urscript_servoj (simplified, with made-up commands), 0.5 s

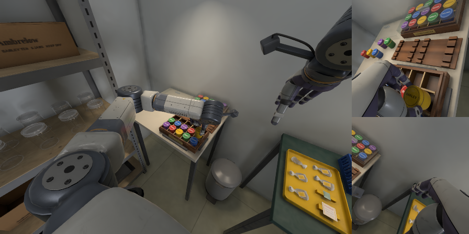R joints 117 21 -85 100 -99 93 -101, 519 -1 335, 0 0 -100, 100 0 0, 96, tips 15 -12 123, 21 106 124, 4 106 125, -13 107 122, -28 104 102. L joints 82 46 -86 117 50 -108 112, 521 231 95, -1 1 -100, -68 -73 0, 23, tips 15 -21 124, 15 -72 125, 7 -45 62, -10 -43 56, -22 -42 51. Torso joints 642. Base. Camera 115 54 543, 59 49 -65, 64 -77 0
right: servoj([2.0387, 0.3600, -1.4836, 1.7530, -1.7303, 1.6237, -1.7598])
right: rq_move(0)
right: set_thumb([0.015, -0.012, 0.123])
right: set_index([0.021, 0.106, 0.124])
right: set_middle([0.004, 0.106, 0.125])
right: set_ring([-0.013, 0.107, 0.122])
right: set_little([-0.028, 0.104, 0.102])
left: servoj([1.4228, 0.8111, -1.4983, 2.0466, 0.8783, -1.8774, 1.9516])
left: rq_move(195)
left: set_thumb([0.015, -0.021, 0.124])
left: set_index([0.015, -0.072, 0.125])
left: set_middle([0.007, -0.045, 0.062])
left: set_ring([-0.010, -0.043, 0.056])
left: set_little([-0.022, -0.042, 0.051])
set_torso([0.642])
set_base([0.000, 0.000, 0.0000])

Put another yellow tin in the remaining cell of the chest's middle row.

right: servoj([2.0400, 0.3600, -1.4825, 1.7517, -1.7290, 1.6245, -1.7610])
left: servoj([1.3708, 0.8018, -1.5570, 2.0212, 0.8143, -1.8185, 1.9879])
left: rq_move(236)
left: set_thumb([0.017, -0.033, 0.122])
left: set_index([0.017, -0.060, 0.123])
left: set_middle([0.007, -0.045, 0.063])
left: set_ring([-0.010, -0.044, 0.055])
left: set_little([-0.021, -0.042, 0.051])
